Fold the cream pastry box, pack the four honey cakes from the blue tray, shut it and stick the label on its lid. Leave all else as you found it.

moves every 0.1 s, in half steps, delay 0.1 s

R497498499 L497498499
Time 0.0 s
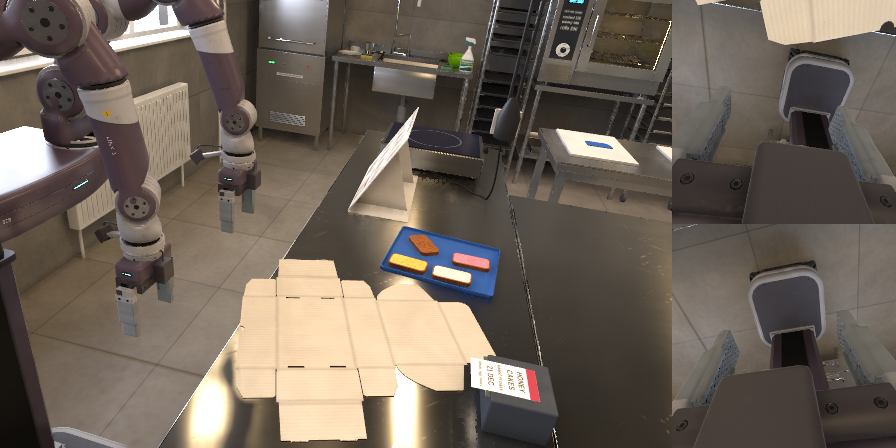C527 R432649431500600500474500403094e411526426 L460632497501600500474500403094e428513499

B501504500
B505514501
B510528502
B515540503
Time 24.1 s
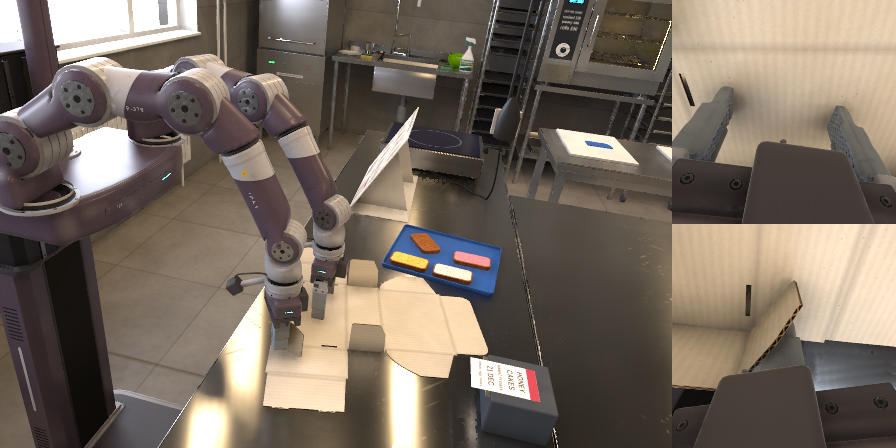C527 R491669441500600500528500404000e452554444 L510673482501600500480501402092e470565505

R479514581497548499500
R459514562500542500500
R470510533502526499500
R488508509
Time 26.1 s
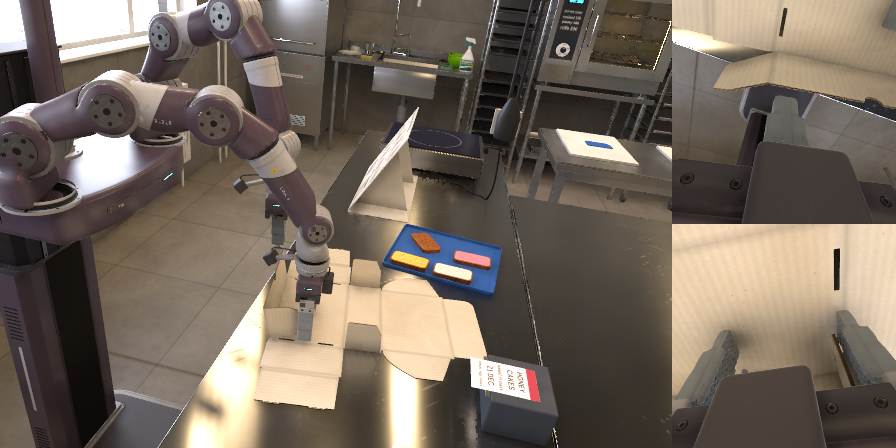C527 R502672464500600498494498400094e456563459 L479648504501600499494500400000e453529518

R499512503 L442568516
R500512500 L480594510
R500514500 L498594505
R500518500498500501500 L503574503
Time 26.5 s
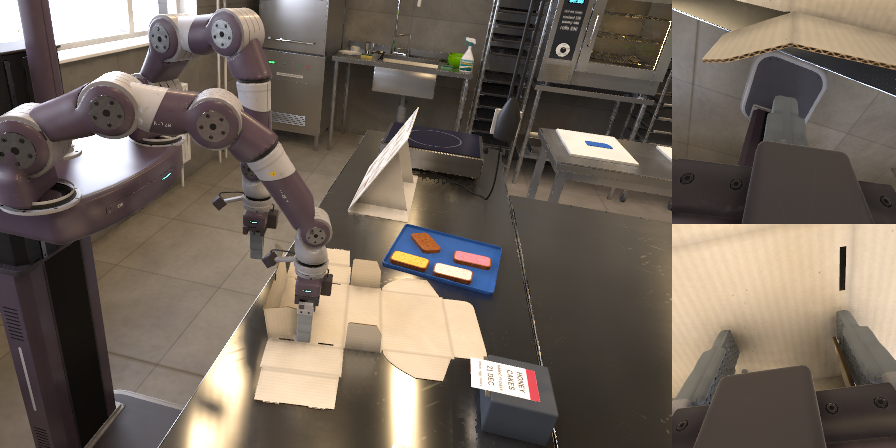C527 R502674464500600499494499400094e456565459 L469661507500600500494500400000e455536515

R499518498 L503542501
hold
hold
hold
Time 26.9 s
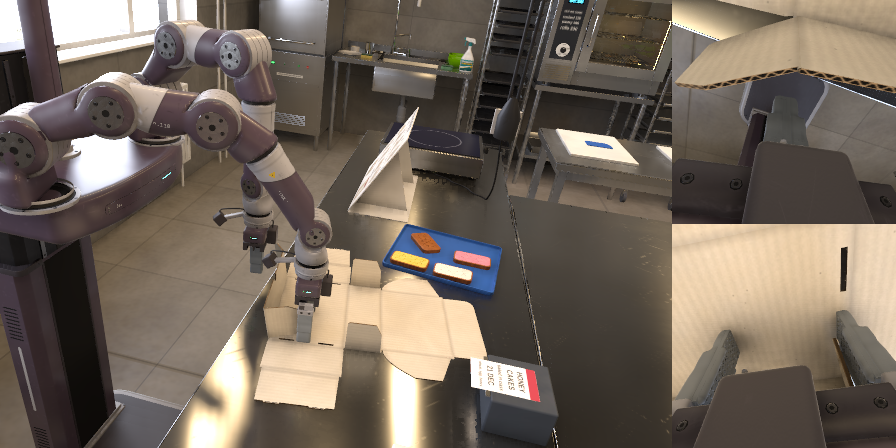C527 R502674464500600500495500400093e456565459 L470671508500600500494500400000e460546513

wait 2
L504500500
L506500498
L504500499
hold
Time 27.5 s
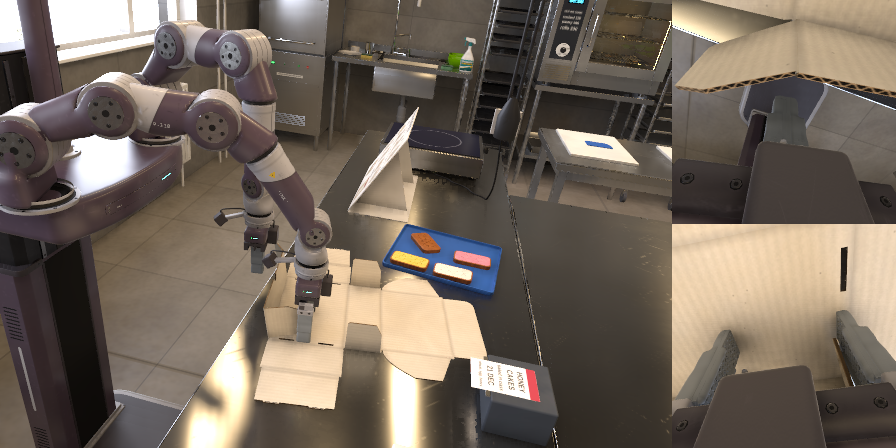C527 R502674464500600500495500400093e456565459 L470671507500600500494500400000e460546513

hold
L517500521500502500500
L535502540500504500500
L548502548
L556500545
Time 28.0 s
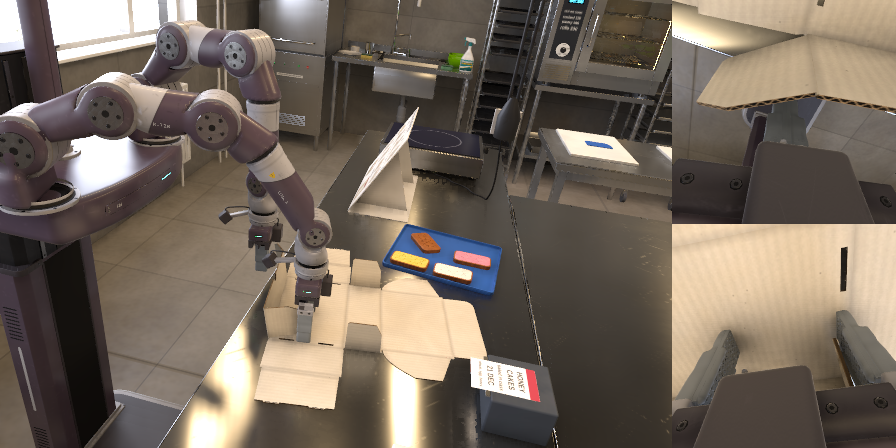C527 R502674464500600500495500400093e456565459 L473672512501600500493500400000e462546517

L562492539
L569486530500500500500
L574484510
L576486486
